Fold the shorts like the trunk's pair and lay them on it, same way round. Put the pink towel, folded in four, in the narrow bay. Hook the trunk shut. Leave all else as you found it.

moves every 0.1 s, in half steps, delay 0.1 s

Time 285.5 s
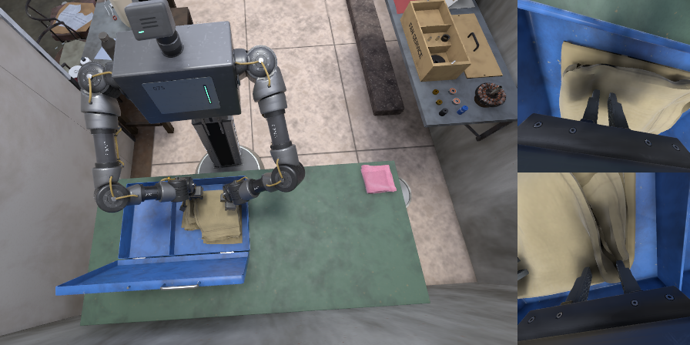C571 R413821329500600500400500497038e368716305 L453825322475597495506496400016e521721324

R498500499500500500490 L500504500
R498500499500500500490 Le495496497
R500500500500500500490
R499500502500500500490 L503502499
R499500502500500500492
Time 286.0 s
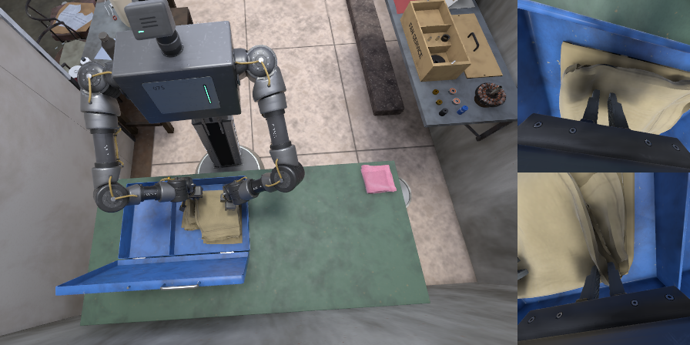C571 R413821328500600500400500497016e368716305 L453825321475597495506496400016e521721323

R500500500500500500492
hold
hold
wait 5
R493498501501500494500
R487494500502500488500
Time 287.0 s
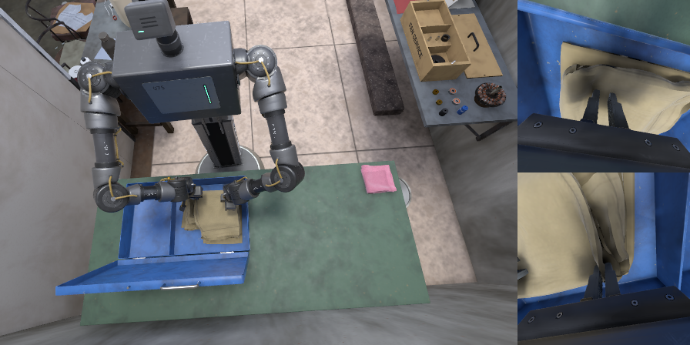C571 R413821329500600500400500497007e368716305 L453825321475597495506496400016e521721323

R482492500502500483500
R483492498501500480500e419504512
R482496500500500478500e402514524
R478500500501500476500e396514531
R475502500501500476500
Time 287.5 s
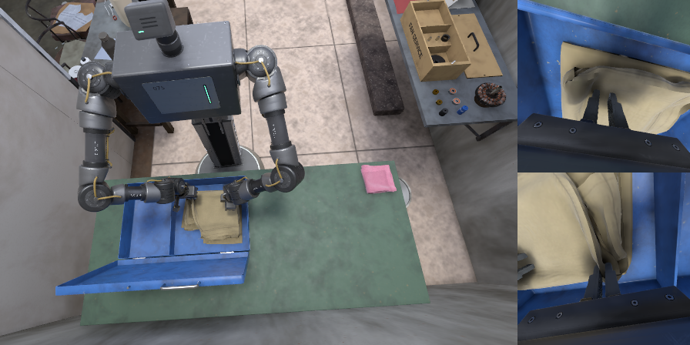C571 R409820328514599501401514497007e351717307 L453826322475597495506496400016e521721323

R476502499501500476500
R483502498499500484500
R491500500
hold
hold
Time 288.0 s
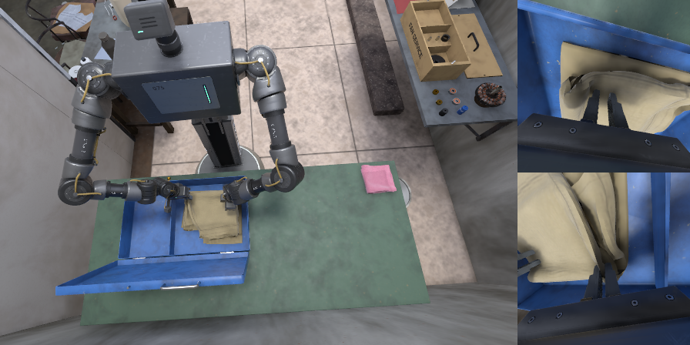C571 R405820328530595501405530497007e334718313 L453825321475597495506496400016e521721323

hold
hold
hold
R504504502501500498500 L504500500
R511506501501500494500 L509502500
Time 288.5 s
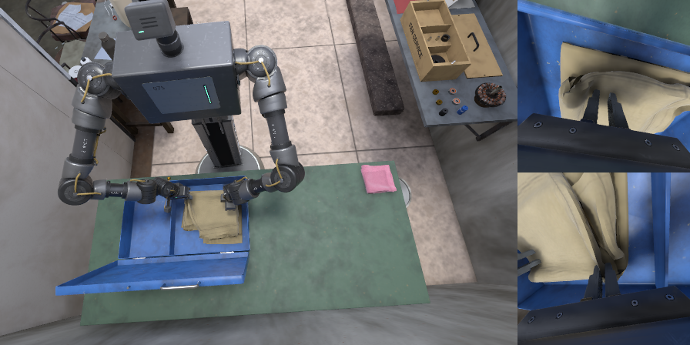C571 R405820328530595501405530497007e334718313 L453826321475597495506496400016e521721323

R515506501501500494500 L513502500
R513504500501500494500 L512502502
R511504501 L508502502
hold
hold
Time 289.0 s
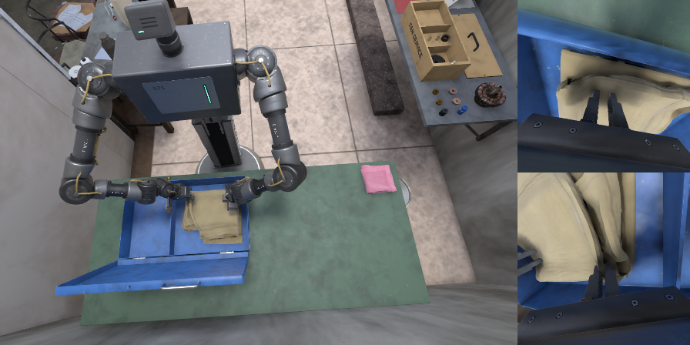C571 R408821328534594501406534498007e334720314 L455826322475597495506496400016e523721324

hold
R500498500500500500518
R497496501
R496496500
R496496500
R496496500
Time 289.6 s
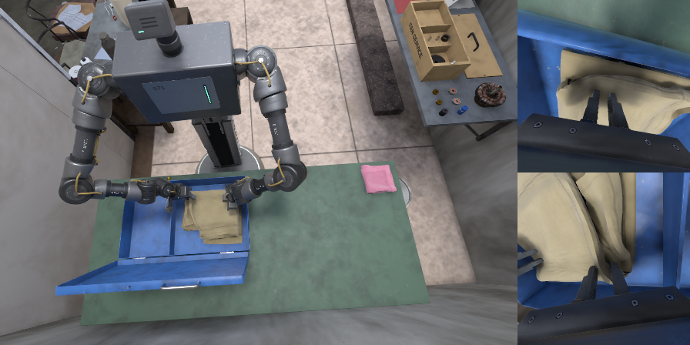C571 R408821328534594501406534498025e333719314 L455826322475597495506496400016e523721324

R496496500
hold
hold
hold
hold
R494486499 L503482499
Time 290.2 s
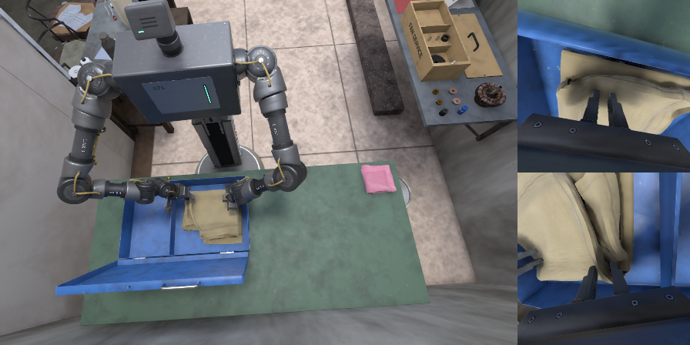C571 R407820328534594501406534498025e332719314 L455826322475597495506496400016e523721324

R487474500 L503464499
R482466500 L503454499
R483464498 L504452500
R479442489501506503500e481454485 L511434501e521452482
R477418479503514506500e481432476 L518412500e529436479
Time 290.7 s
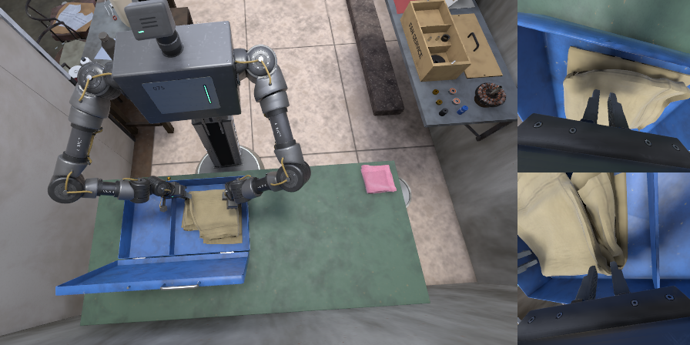C571 R403813328534594501406534498025e328714314 L456816322475597495506496400016e526716322

R474404475505518507500e484420474 L524402501e533426481
R476410476505516507500 L524408501
R483440485504510505500 L517438502
hold
hold
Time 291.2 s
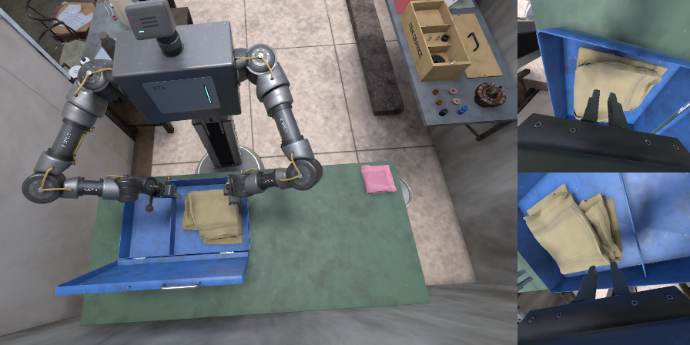C571 R398794323530595501405530510025e324698309 L461797322475597494506496400016e533701318

hold
hold
hold
hold
R502500501
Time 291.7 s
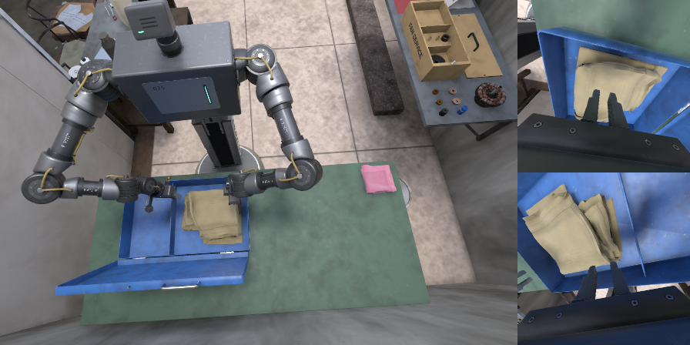C571 R398794323530595501405530510025e324698309 L461797322475597495506496400016e533700318

hold
hold
hold
R500498496503514504500
R498494490504528505500
R498492486506536505500
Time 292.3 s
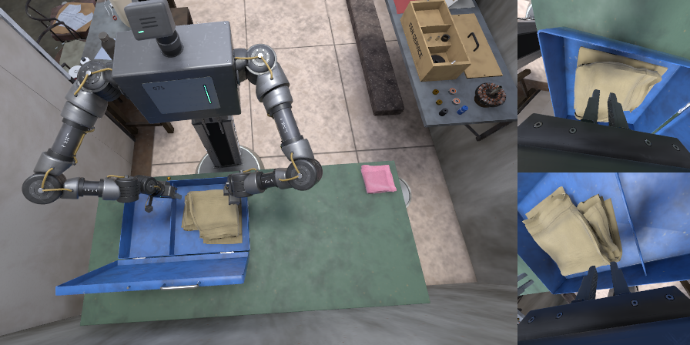C571 R398794323529596501405528516025e325698309 L461797322475597495506496400016e533700318

R499492484506536505500
R499492484506536505500
R498494486505536507500
R498494486505536507500
R498494486506534505500e521484486
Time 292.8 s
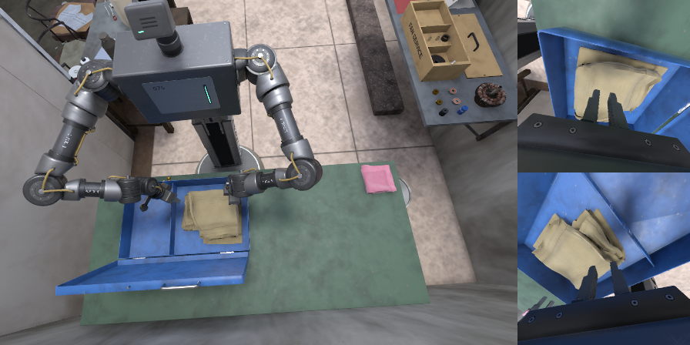C571 R398792319523597497414522546025e327696307 L461797322475597495506496400016e533700318

R498492486506534505500e518484487
R498492487506536505500
R498494487506536505500
R498494486506536505500
R498494486505534507500
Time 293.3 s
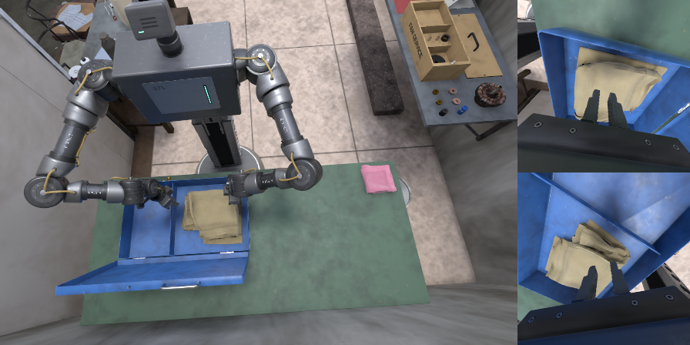C571 R397791315518598496431515571025e332693304 L461797322475597495506496400016e533700318

R500492487505536507500
R499492488506536505500
R499492488506534505500
R498494487506534505500
R498494487508534506500
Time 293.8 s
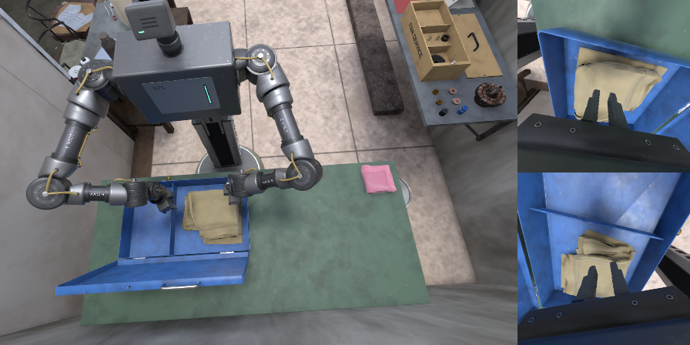C571 R397789312512599497456508589025e336691302 L461797322475597495506496400016e533700318

R498494487506536505500
R498492487506536505500e517488493
R498492487505536507500e518486491
R499492488506532505500e514490494
R499496493503520504500e509492496
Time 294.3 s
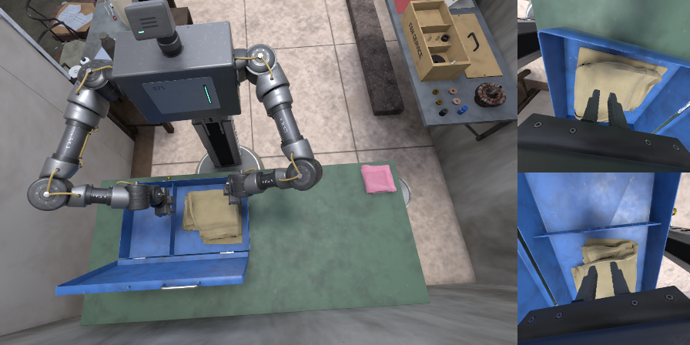C571 R397787309506600499485502599025e339689300 L461797322475597495506496400016e533700318

R499498497502508501500
hold
R500500500500500500500
hold
B500500502
B500500506
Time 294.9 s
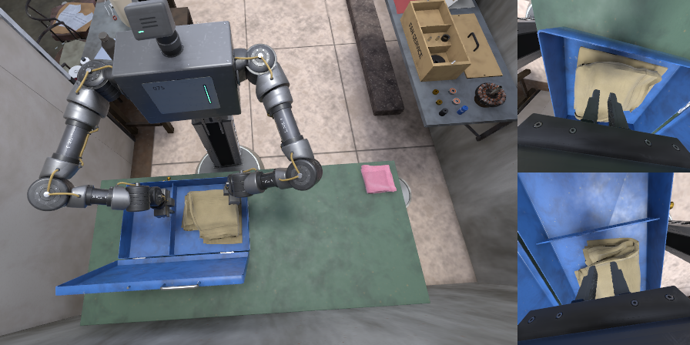C571 R397787308505600500491500600025e341688300 L461797322475597495506496400016e533700318

B499500513
B499500521
B499500528
B498500534
L503500499 B498500539
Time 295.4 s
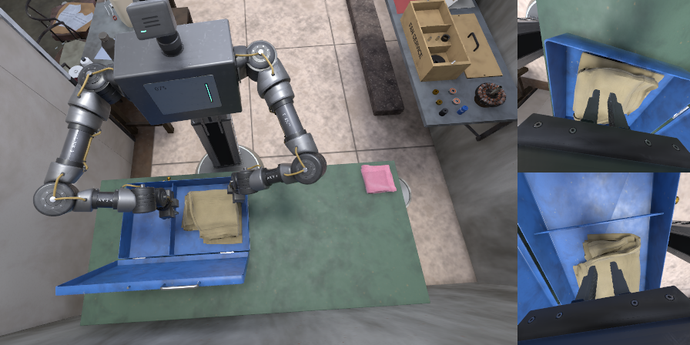C571 R403787306505600500485500599025e347688295 L466797324476597493511496401016e538700325

R502500501 B498500545
L502498501 B498500551
B497500557
R502498501 B497500561
B497500566
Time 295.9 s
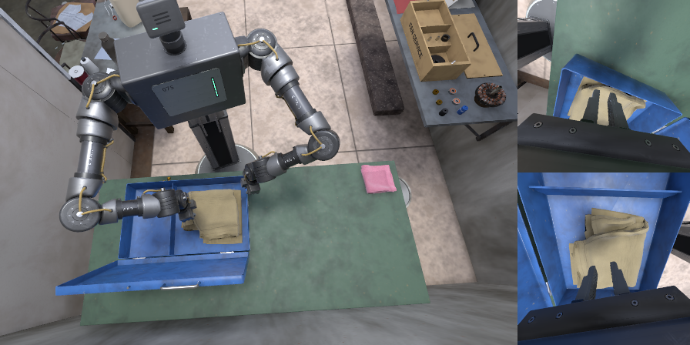C571 R422787304505600501468500595025e370688283 L481797333477597489529496404016e552700347

R502498501 B497500571
B496500573
B496500577
L501500503 B496500579
B496500581
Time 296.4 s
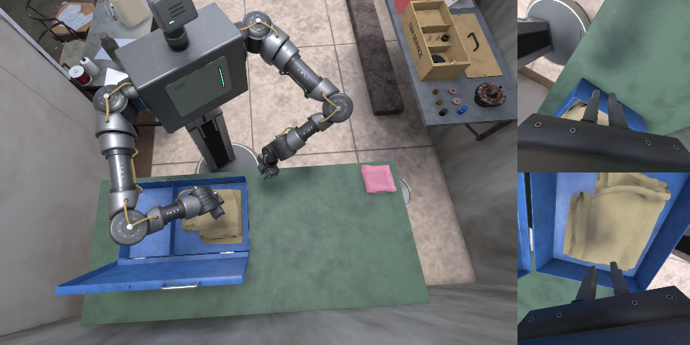C571 R452787307504600503444500583025e407688273 L501797351481597483554496416016e565700383

B496500583
B496500585
B496500584
R499500502 B496500584
B496500585
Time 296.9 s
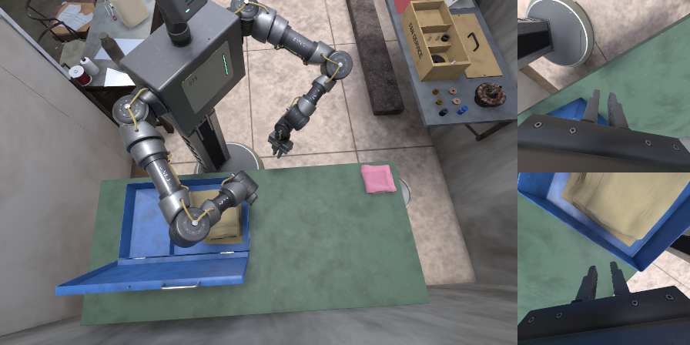C571 R483787321503600504421500561025e451688274 L516797378487597478577496436016e567700428

B496500581
B496500580
B496500577
L498500499 B496500575
B496500571
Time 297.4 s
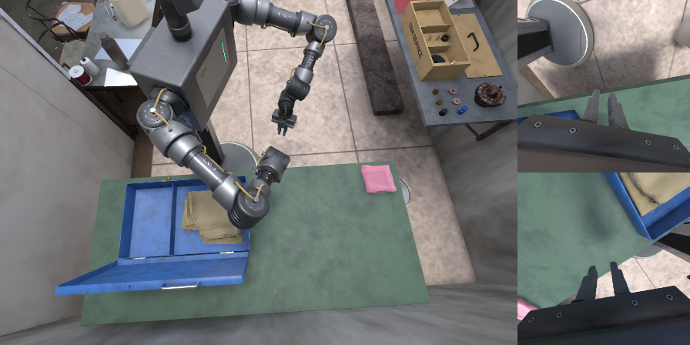C571 R508787343502600505406500534025e492688289 L522797407494597475593496463016e556700471

B496500567
B497500562
B497500557
B497500551
R499500497 B498500546
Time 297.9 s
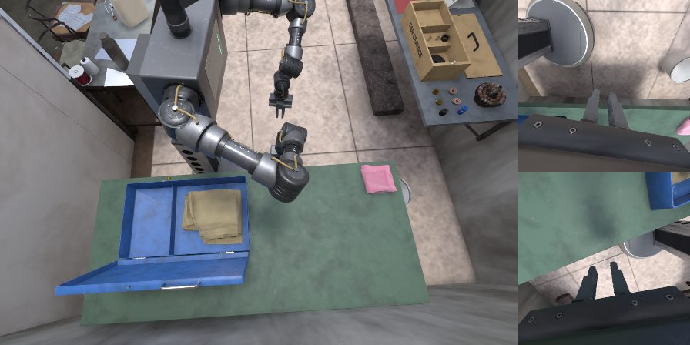C571 R522787366501600505400500510025e520688309 L520797431501597475599496487016e537700502

L499500497 B498500540
B498500534
B499500527
B499500520
B499500513
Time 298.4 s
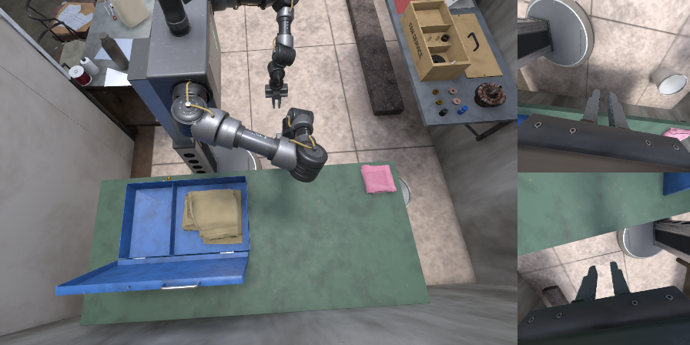C571 R528787380500600505400500495025e534688324 L516797445504597475600496502016e523701517

R499500497 L501498498 B499500507
B503500502
B510500500
B520500499
B530500498
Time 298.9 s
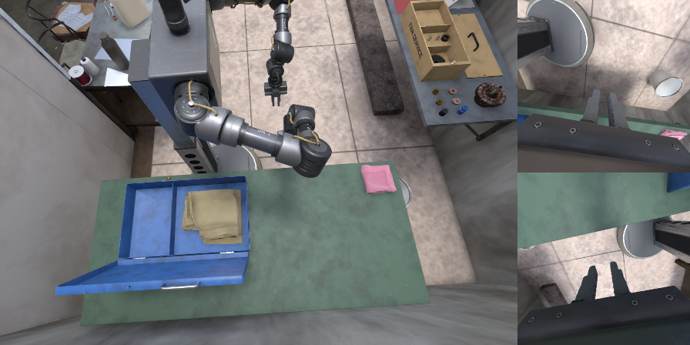C571 R529786383500600505400501493025e538688327 L517796447505597475600496504016e522700520

B540500498
L507504499 B548500498
L503502499 B555500498
B559500499
B562500499
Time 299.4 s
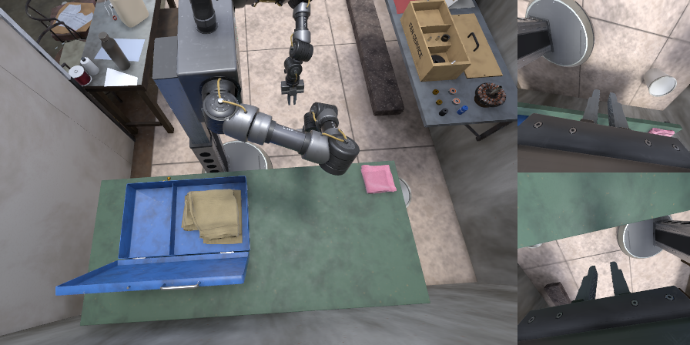C571 R556787385500600505400501493025e567688329 L543797449505597475600496504016e551700522

B566500499
B567500500
B565500500
B562500500
B559500500
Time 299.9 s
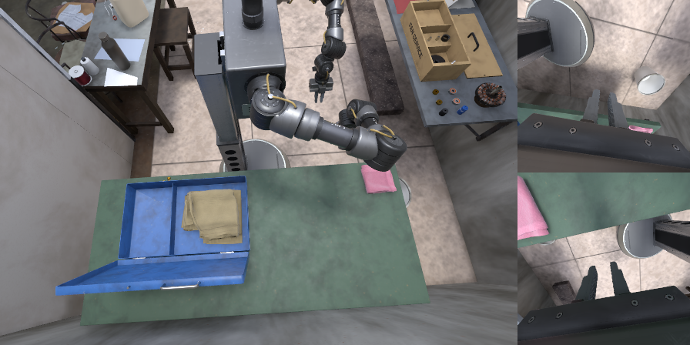C571 R588787388500600505400500493025e595688331 L576797452505597475600496504016e580700524

B553500500
B546500500
B537500500
B528500500
B519500500
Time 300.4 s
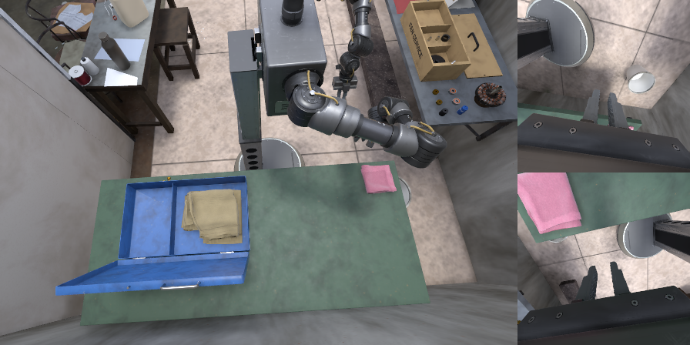C571 R617787390500600505400500493025e625688334 L605797454504597475600496504016e610700526

B508500500
hold
hold
hold
hold
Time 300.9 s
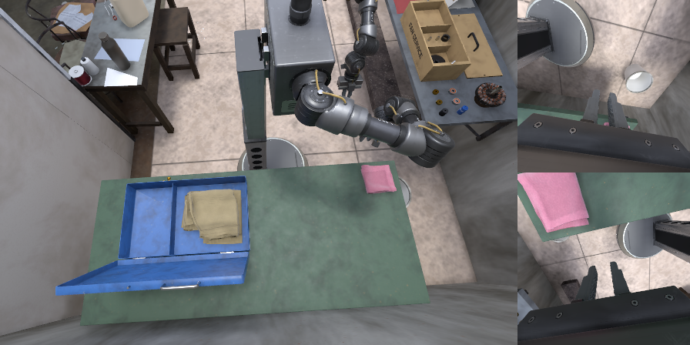C571 R620787390500600505400500493025e627688334 L607797454505597475600496504016e612700526

hold
hold
hold
hold
R510516464499500497540
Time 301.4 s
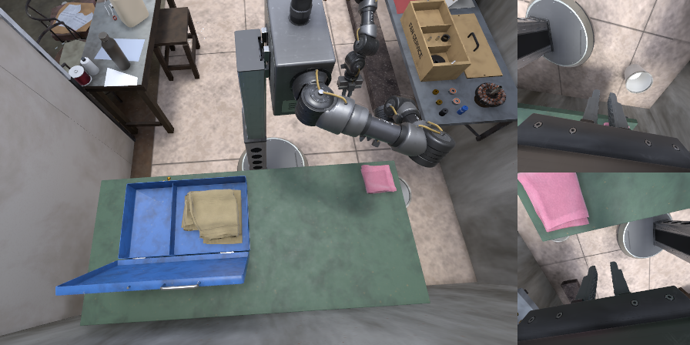C571 R620787390500600505400500493025e627688334 L608797455505597475600496504016e612700527

R523534429497502492540
R531544406498502490540
R530544403498502490540
R529542405496502491535e463512433
R530542407496502491500e463508440
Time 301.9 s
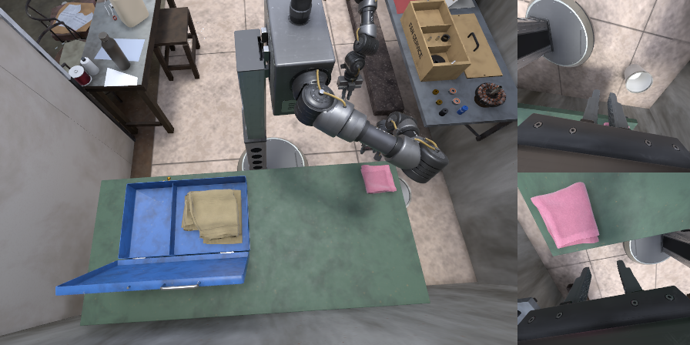C571 R625794374505600504400506494055e621691320 L607797454505597475600496504016e612700527

R531542410497502489500
R528538415498500490500
R517526441498500495500
R508510475499500497500
hold
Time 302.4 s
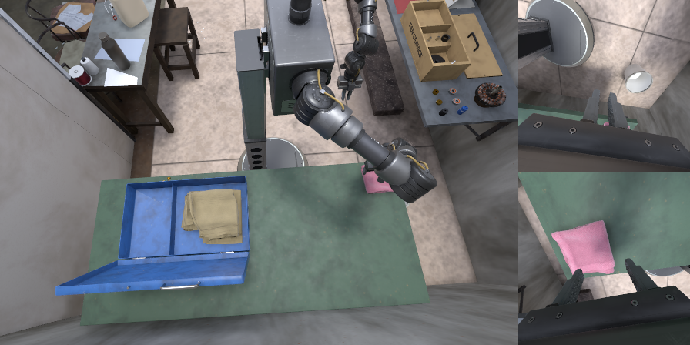C571 R632804353512599501401512494075e612694307 L607797455505597475600496504016e612700527

hold
hold
hold
hold
hold
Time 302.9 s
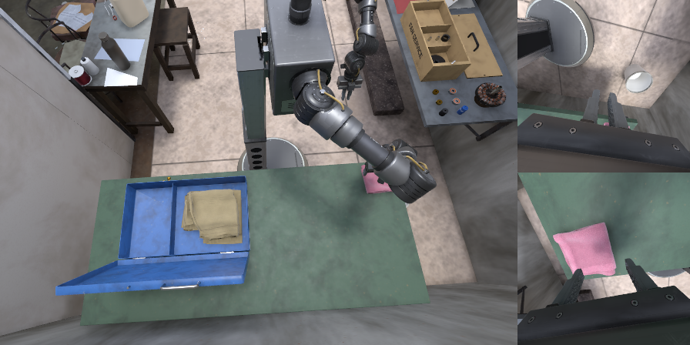C571 R632804353513599500401513494075e612694307 L607797455505597475600496504016e612700527

hold
hold
R509540500500502500500
R521582499500504500500
R526606498500504500500e506568544
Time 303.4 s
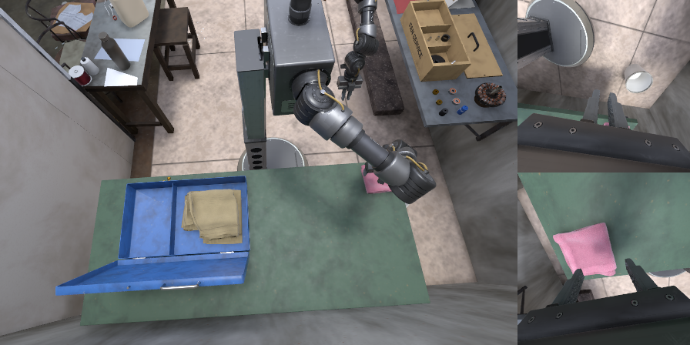C571 R633809353513599500401513495075e612699310 L607797455505597475600496504016e612701527

R526602498501504498500e506564546
R516578499
R505552498
R502536501
R500532500
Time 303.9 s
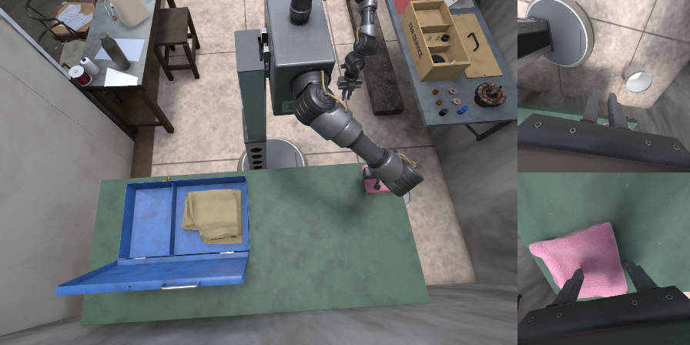C571 R638828353513599500401513497075e612710317 L608797455505597475600496504016e612701527

R500522500
hold
hold
hold
R509502500499500497462
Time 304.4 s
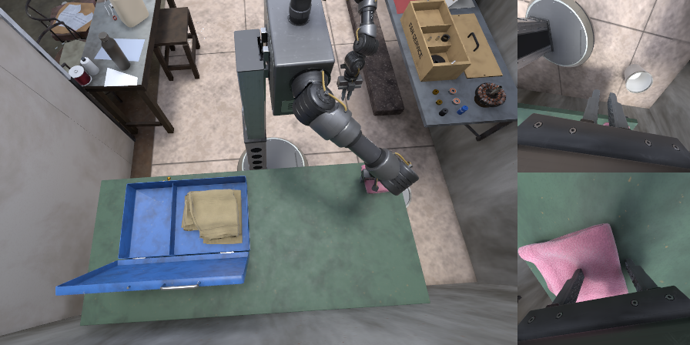C571 R638832353514599501401514497075e612713318 L607797455505597475600496504016e612701527

R518502500499500493500
R525502500500500491500
R521502499500500491500
R512500499
R503502499
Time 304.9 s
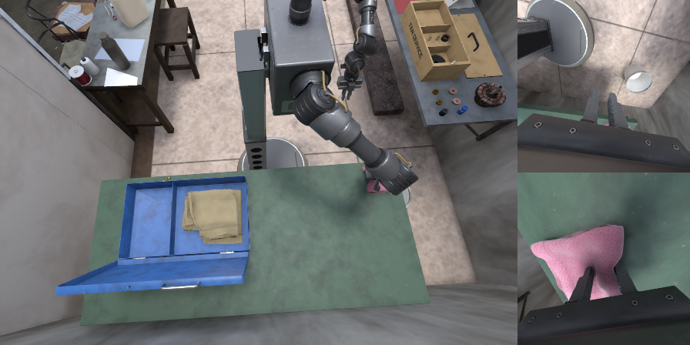C571 R642832353520598500402520497037e612713318 L607797455505597475600496504016e612701527

hold
hold
hold
R505502498501500498490
R510502498500500496490
R513500500499500493490
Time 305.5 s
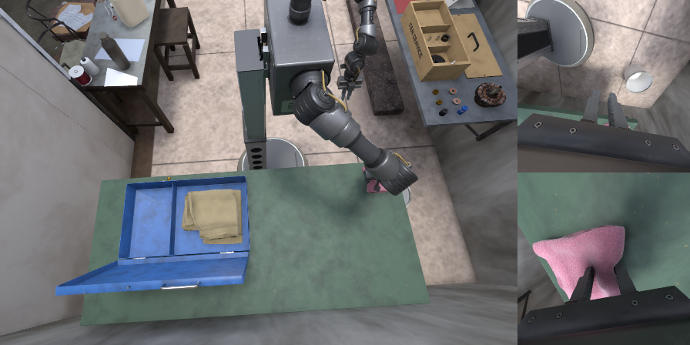C571 R643832353521598501402521498037e611714318 L607797455505597475600496504016e612701527

R513500500499500493500
R507502499500500496490
R504502500501500498490
R503504499500500500490
R503504499500500500490
